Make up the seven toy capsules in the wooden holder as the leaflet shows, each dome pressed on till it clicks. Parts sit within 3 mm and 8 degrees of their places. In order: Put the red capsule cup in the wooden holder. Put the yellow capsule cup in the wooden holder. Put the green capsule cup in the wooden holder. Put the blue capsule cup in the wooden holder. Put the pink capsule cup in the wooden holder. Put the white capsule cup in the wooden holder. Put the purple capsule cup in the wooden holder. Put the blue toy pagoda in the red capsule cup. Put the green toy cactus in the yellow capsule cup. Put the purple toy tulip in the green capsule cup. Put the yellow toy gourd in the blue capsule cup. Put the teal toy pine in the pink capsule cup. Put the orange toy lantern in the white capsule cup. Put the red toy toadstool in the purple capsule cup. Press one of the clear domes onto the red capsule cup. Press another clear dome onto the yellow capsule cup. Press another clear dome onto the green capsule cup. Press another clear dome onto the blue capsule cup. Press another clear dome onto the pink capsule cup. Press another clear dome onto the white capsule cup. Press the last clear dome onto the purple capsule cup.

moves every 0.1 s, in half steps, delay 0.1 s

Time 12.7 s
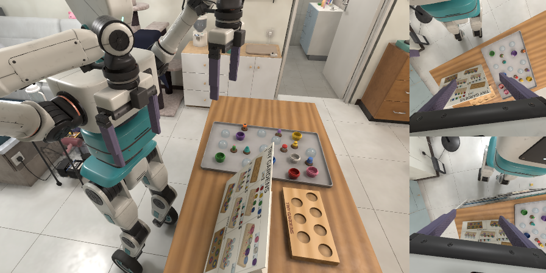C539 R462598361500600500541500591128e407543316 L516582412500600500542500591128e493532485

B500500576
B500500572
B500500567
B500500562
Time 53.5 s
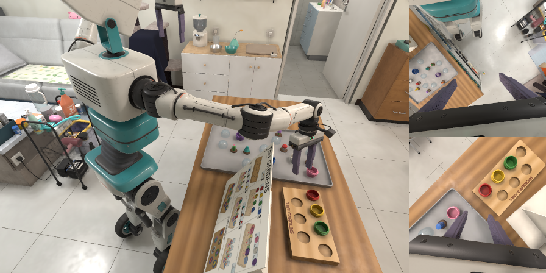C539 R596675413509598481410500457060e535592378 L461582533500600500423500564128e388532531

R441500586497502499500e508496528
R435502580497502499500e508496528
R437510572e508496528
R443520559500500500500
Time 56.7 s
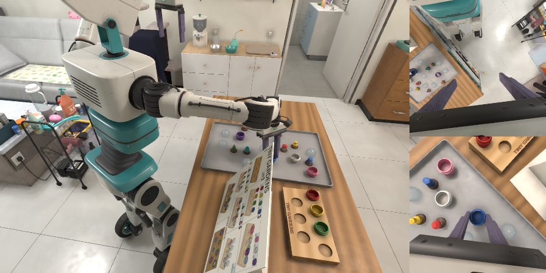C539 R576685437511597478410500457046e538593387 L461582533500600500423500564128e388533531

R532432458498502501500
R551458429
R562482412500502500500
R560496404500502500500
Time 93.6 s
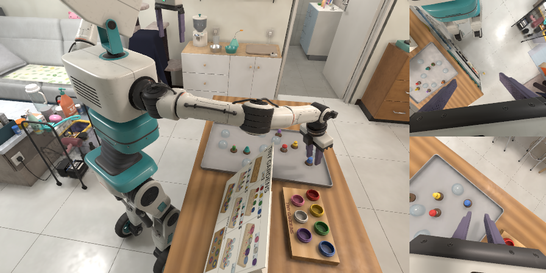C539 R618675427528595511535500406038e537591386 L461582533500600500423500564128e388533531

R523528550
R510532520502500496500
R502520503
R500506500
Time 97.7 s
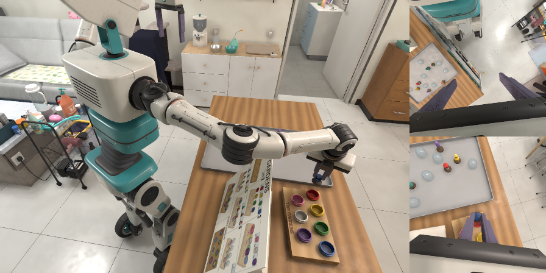C539 R606666387517594530586501450019e520596355 L461582533500600500423500564128e388533531

R498520494
R499508498
R500502500500500500500
hold
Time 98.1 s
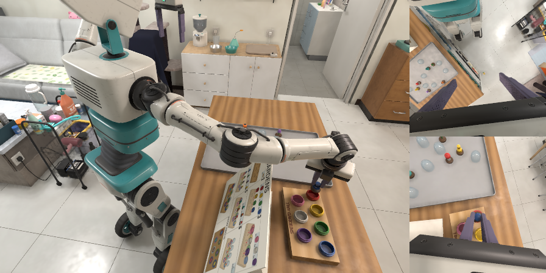C539 R605670386517594530587500451019e520596355 L461582534500600500423500564128e388533531

hold
hold
R500510500
R501522502
R501528502
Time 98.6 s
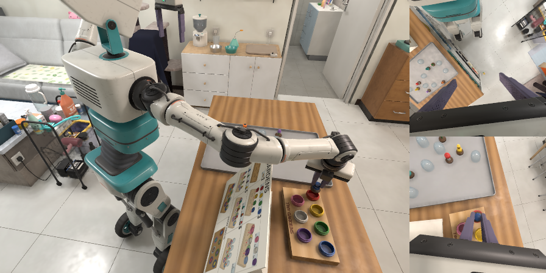C539 R605672386517594530587500451019e521596356 L461582533500600500423500564128e388533531

R500528500
R499526498
R502522499
R500520500
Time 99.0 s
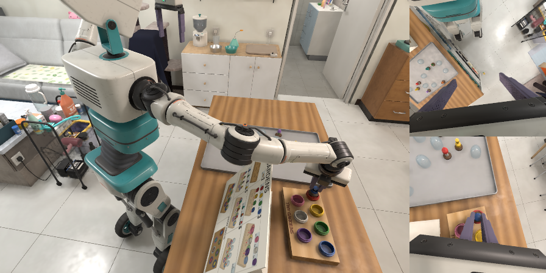C539 R605678386517594530587500451019e522596357 L461582533500600500423500564128e388533531

R500518500
R500514500
R500512500
hold
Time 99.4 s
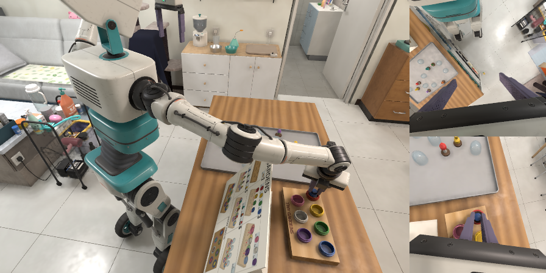C539 R605681386517594530587500451019e523596358 L461582533500600500423500564128e388533531

hold
hold
R500502500500500500513
hold
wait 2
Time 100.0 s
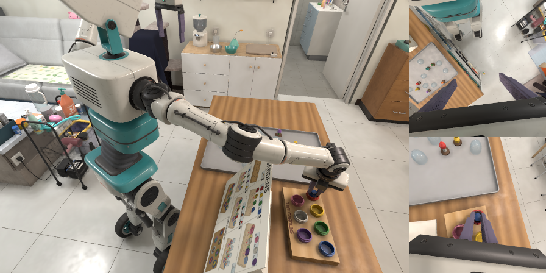C539 R605682386517594530587500451019e523596358 L461582533500600500423500564128e388533531

hold
hold
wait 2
R501482502
R502464506500500500506
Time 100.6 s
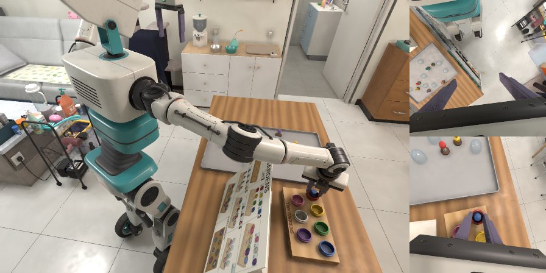C539 R605682386517594530587500451032e522596358 L461582533500600500423500564128e388533531

R503450527500504500500
R508446552498510501500
R511462579497514502500
R509486599497518502500
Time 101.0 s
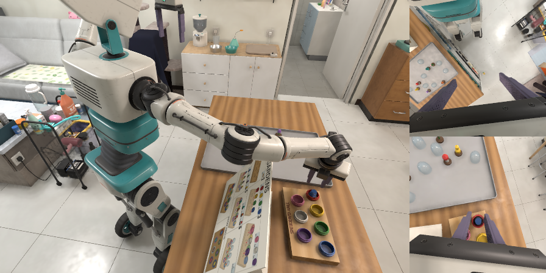C539 R607671394518594528585500447038e523595358 L461582533500600500423500564128e388533531

R503500608497522502500
R497504606498522504500
R489504605496524505500
R481504603495526503500
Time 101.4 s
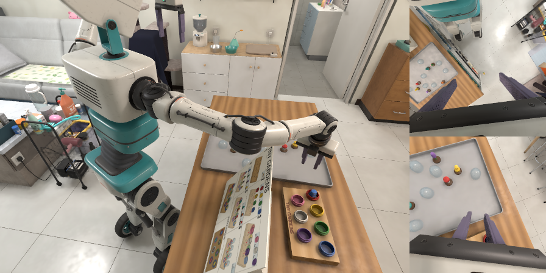C539 R607671417519595523575500434038e529593368 L461582533500600500423500564128e388533531

R470504601497526502500e522486545
R459506595498528504500e521482544
R446504590499530506500
R433506581497530507500
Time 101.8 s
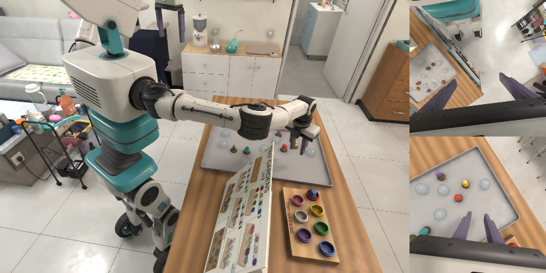C539 R599672439521597515560500420038e534589377 L461582533500600500423500564128e388533531

R421506570496528505500
R413506561497528507500
R406506549497528507500
R399506539499528506500
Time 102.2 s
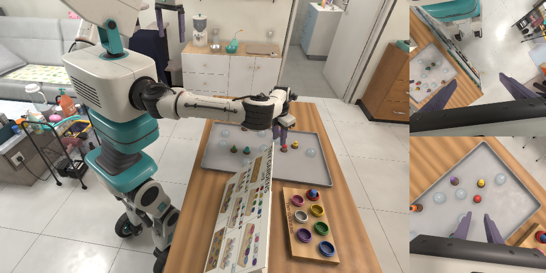C539 R581673454519598509542500409038e536588383 L461582533500600500423500564128e388533531

R394504528499526506500e503492512
R393504519500524507500e502488511
R393504512500524507500e502492506
R392508506499522506500
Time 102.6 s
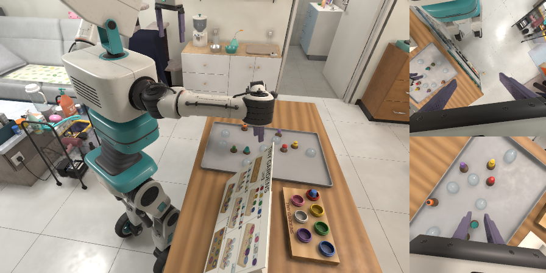C539 R558674459517598504524500403038e537586385 L461582534500600500423500564128e388533531

R400514503499518506500
R413524499499516506500
R444532498500510504500
R472534497499504503500
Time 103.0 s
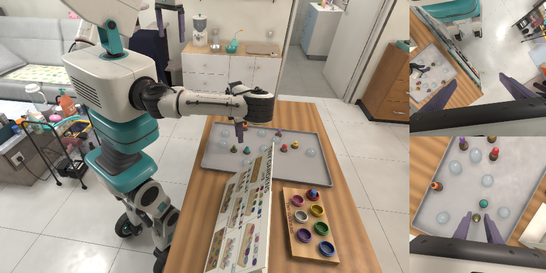C539 R538678459515599502511500401038e538588388 L461582533500600500423500564128e388533531

R492522498
hold
hold
hold
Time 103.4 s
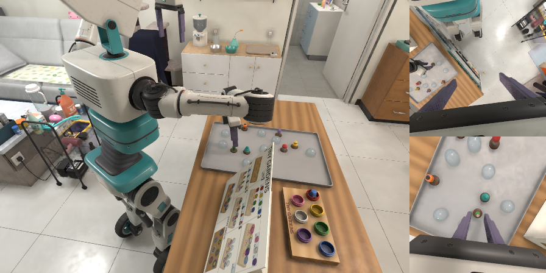C539 R536682459514599501510500400038e538588389 L461582533500600500423500564128e388533531

hold
R500508500
R500518500
R500526500
R501530497
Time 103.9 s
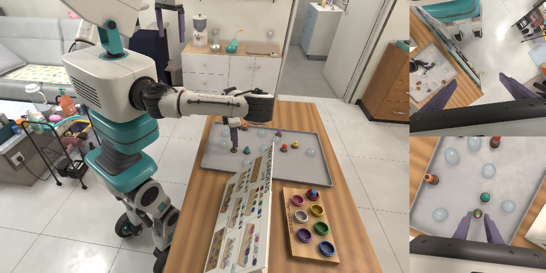C539 R536685459514599501510500400038e538590390 L461582533500600500423500564128e388533531

R499524498
R500514500
hold
R500502500
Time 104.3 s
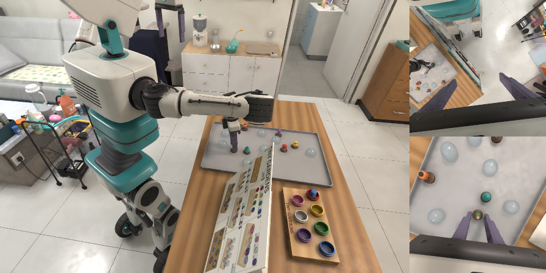C539 R536689459514599501510500400038e539591391 L461582533500600500423500564128e388533531

R500500500500502500469
hold
R500500500
hold
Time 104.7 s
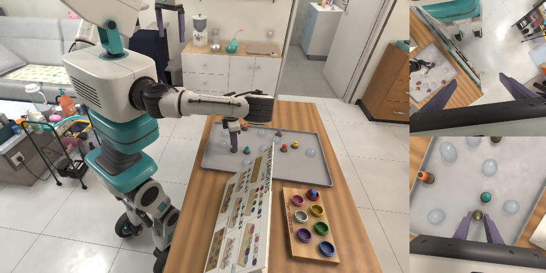C539 R536689459514599501509500400016e539591391 L461582533500600500423500564128e388533531

hold
hold
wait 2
R500482500
R500462500
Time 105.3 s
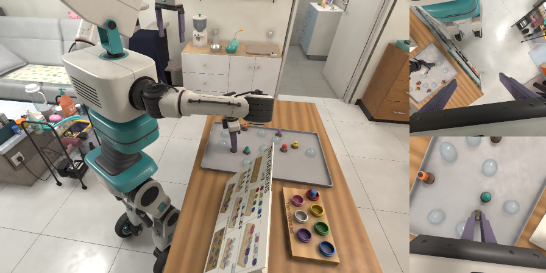C539 R536687459514599501509500400015e538590390 L461582534500600500423500564128e388533531

R506434498e494476476
R518418498e492474477
R549428495500504500500e491482475
R582452490500508500500
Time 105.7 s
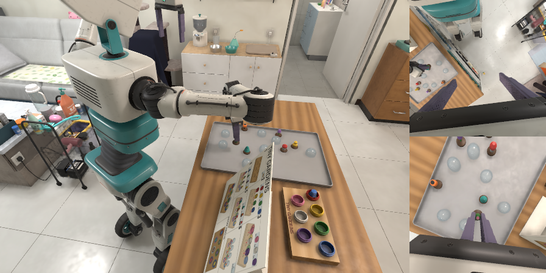C539 R541672458514599501508500400015e537586385 L461582533500600500423500564128e388533531

R602474481500512500500
R609490477500512500500
R607496471499512498500
R606496465499512498500
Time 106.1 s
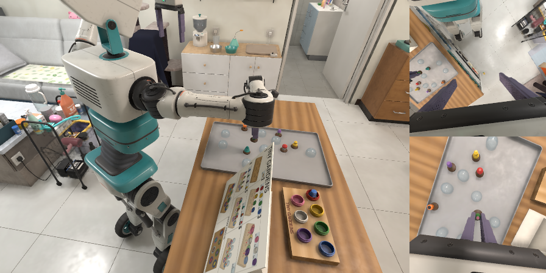C539 R564669454513599500499500400015e536587382 L461582533500600500423500564128e388533531

R602496455499514498500e499496498
R598496449501514497500
R592496440501514497500
R586498430499514498500
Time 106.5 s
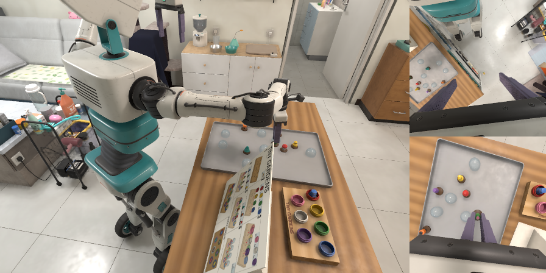C539 R585668443513599499489500401015e536587382 L461582533500600500423500564128e388533531

R577496420499514498500
R567494412499516498500
R554496403499516498500
R544496398499516498500
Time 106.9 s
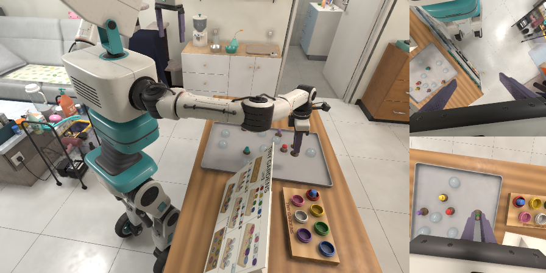C539 R600667423513599497477500403015e534589378 L461582533500600500423500564128e388533531

R534496395499514498500
R523496392499514498500
R512496390500514500500
R505496390500512500500
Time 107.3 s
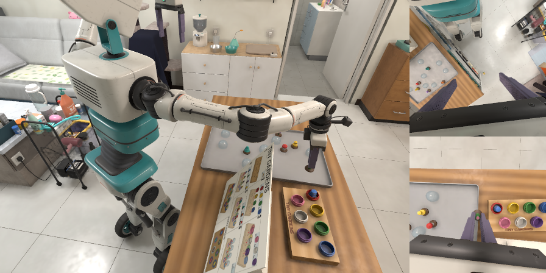C539 R606666400513599496467500406015e530591369 L461582533500600500423500564128e388533531

R498498390499512498500
R492500391497512499500
R487506399500510500500
R483516411500508500500
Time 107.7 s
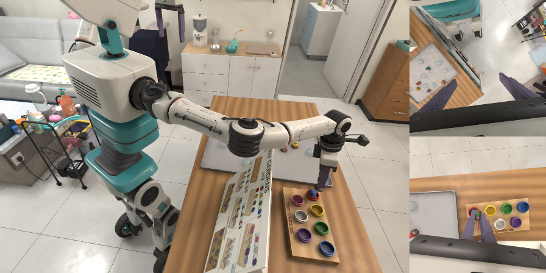C539 R604666376513599495459501409015e523594359 L461582533500600500423500564128e388533531

R488528441498506501500
R494532473
R500522493
hold
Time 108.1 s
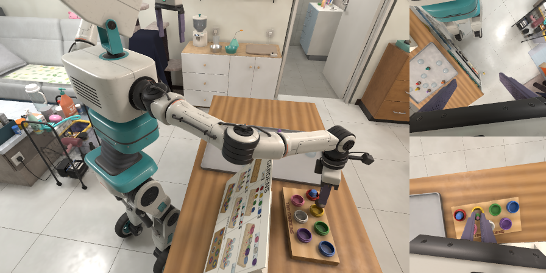C539 R603672368512599494457500410015e521595357 L461582534500600500423500564128e388533531

hold
hold
hold
R497510499
R497522499
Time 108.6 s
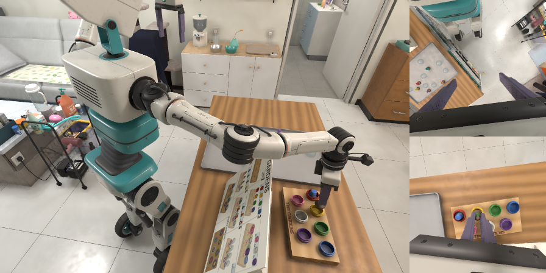C539 R603673368512599494457500410015e521595357 L461582533500600500423500564128e388533531

R500528500
R500528500
R500526500
R502522499
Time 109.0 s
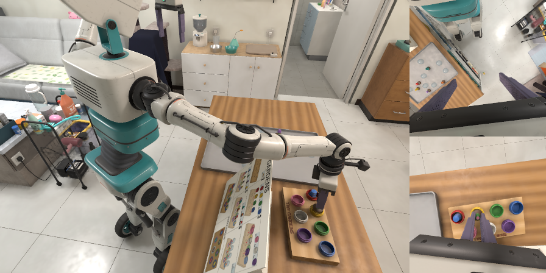C539 R603679368512599494457500410015e522595358 L461582533500600500423500564128e388533531

R500518500
R500516500
R500516500
R500514500
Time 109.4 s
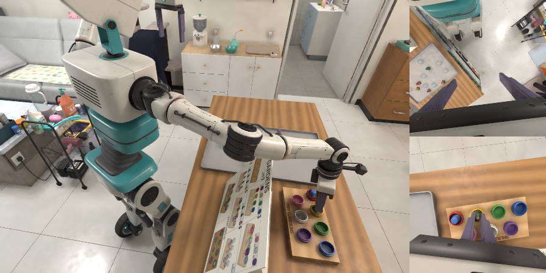C539 R603683368512599494457500410015e523595359 L461582533500600500423500564128e388533531

hold
hold
R500500500502502499500
hold
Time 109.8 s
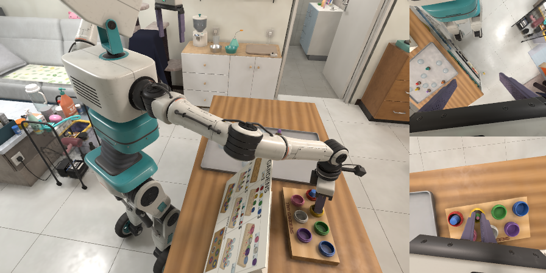C539 R603683368512599494456500410015e523595359 L461582533500600500423500564128e388533531

R500500500500500500514
hold
hold
hold
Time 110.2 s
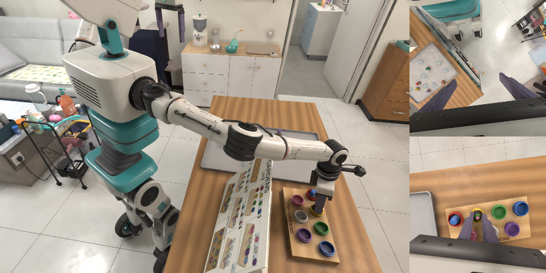C539 R603683368512599494456500410029e523595359 L461582533500600500423500564128e388533531

hold
hold
R500484500
R500466504500500500509
R499446520499496498500
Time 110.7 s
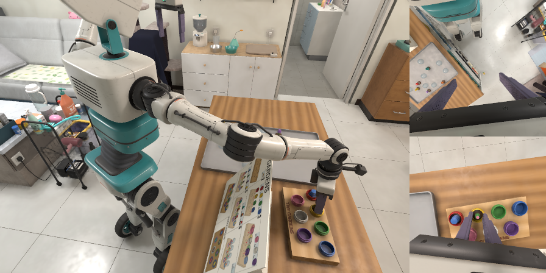C539 R603680368512599494456500410029e522595358 L461582533500600500423500564128e388533531

R499438539499492498500
R500458569499486498500
R499484594498482497500
R500500607497480495500
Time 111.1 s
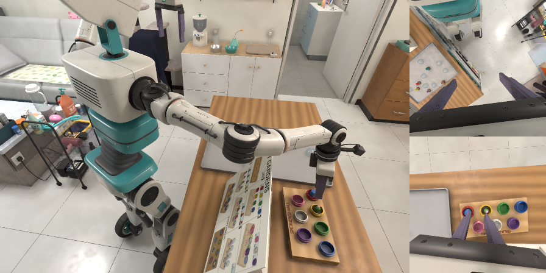C539 R602671382515599494465500406038e523594358 L461582533500600500423500564128e388533531

R499504608498480494500
R499504608500478496500
R500504607500478496500
R499504608500480496500
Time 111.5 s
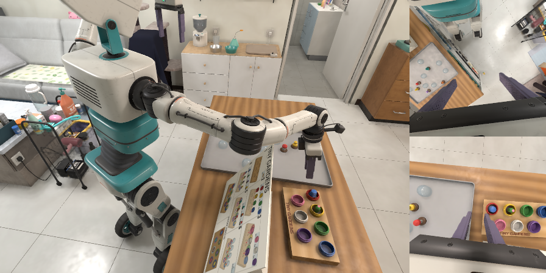C539 R602672406520598496481500402038e528593366 L461582533500600500423500564128e388533531

R497504606500480496500e528488546
R497504606501478494500e526486552 Le498496504
R497506606501478494500e526488559
R499504608501480494500
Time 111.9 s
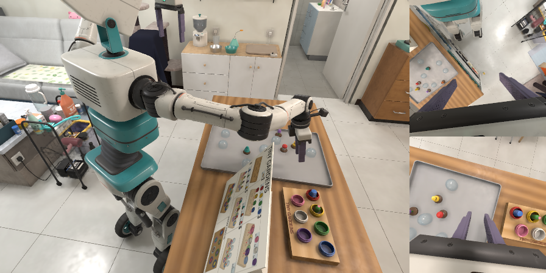C539 R601673430524597499497500400038e534591377 L461582533500600500423500564128e388533531

R499502608501480494500
R499504608501480494500
R499504608501478494500
R499504608501478494500
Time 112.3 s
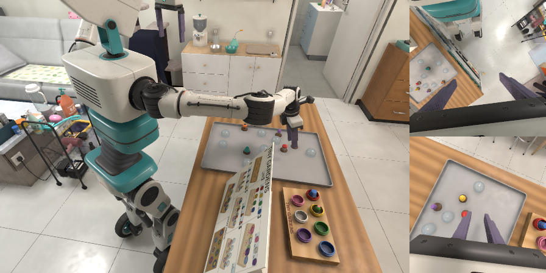C539 R601673453528596503512500401038e539590392 L461582533500600500423500564128e388533531

R499504608501480494500
R499502608501480494500
R497504606503480493500
R499514598504480495500
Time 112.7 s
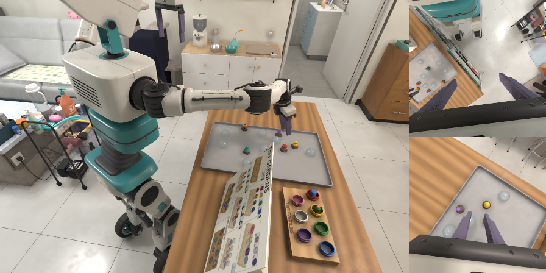C539 R600674477531595508527500404038e540591410 L461582533500600500423500564128e388533531

R498524582502484496500
R500530552502490496500
R500532522
R500522504
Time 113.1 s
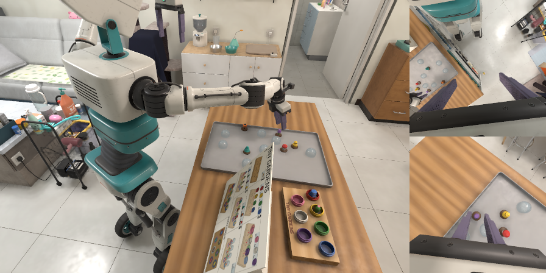C539 R600681489532594512535500406038e539596421 L461582534500600500423500564128e388533531

hold
hold
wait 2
R500508500
R500518500
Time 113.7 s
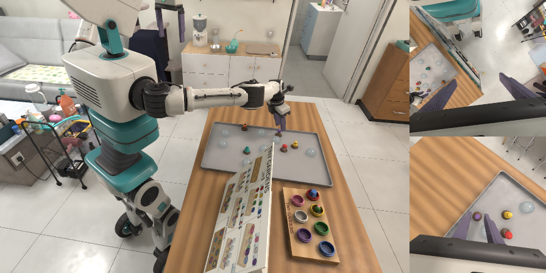C539 R600682490532594512535500406038e539597421 L461582533500600500423500564128e388533531

R500526500
R500528500
R500522500500498500500e498502508
R500514500e499500506
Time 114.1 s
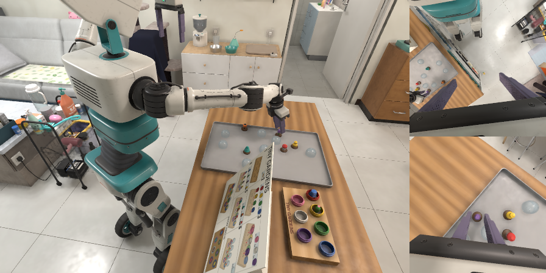C539 R600687489532594512535500406038e539599423 L461582533500600500423500564128e388533531

hold
hold
hold
R502500499500500500470
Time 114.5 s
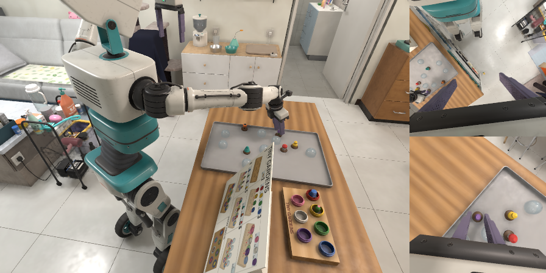C539 R600688490532594513536500407038e539599423 L461582533500600500423500564128e388533531

hold
hold
hold
hold
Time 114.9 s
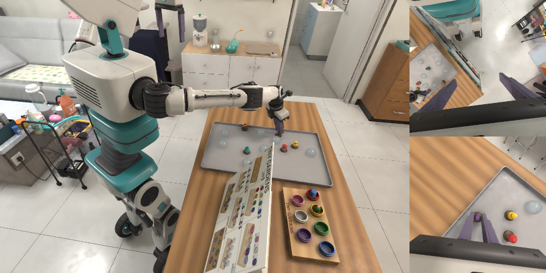C539 R600688489532594513536500407017e539599423 L461582533500600500423500564128e388533531

hold
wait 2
R500482500
R500462500
R502436496500502500500
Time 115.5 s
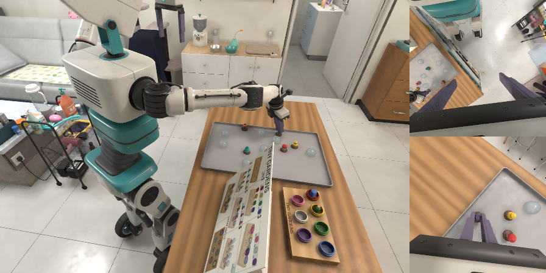C539 R600684489532594513536500407017e539597422 L461582533500600500423500564128e388533531

R504422488500504500500
R516428459498514501500
R530446428498524501500
R536470408500532500500
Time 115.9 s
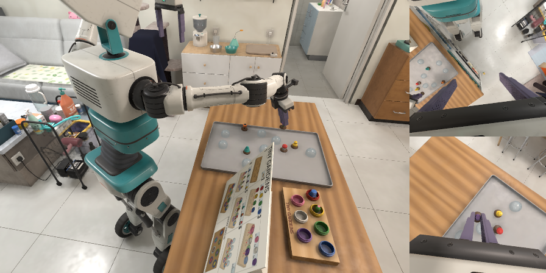C539 R604669481533594509526500403017e540590414 L461582534500600500423500564128e388533531

R535490396500534500500
R533498393500536500500
R529496393500536500500
R526496393498536501500
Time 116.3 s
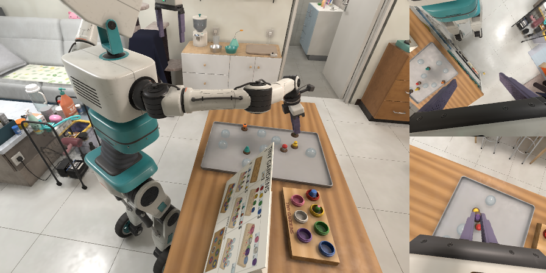C539 R611668458534594501500501400017e540589401 L461582533500600500423500564128e388533531

R522498390498536501500
R517498389500538500500e492492451
R512496390500538500500
R508496390498536501500
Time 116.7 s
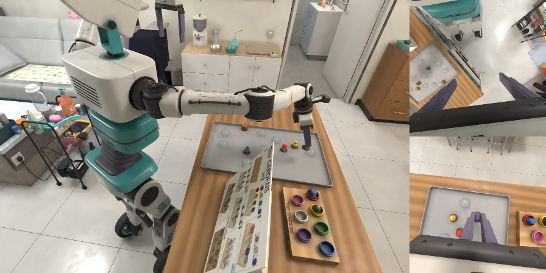C539 R615667434533594491472501404017e538588390 L461582533500600500423500564128e388533531

R504496388498536501500
R499496388499538498500
R496496391499538498500
R492496391498536501500
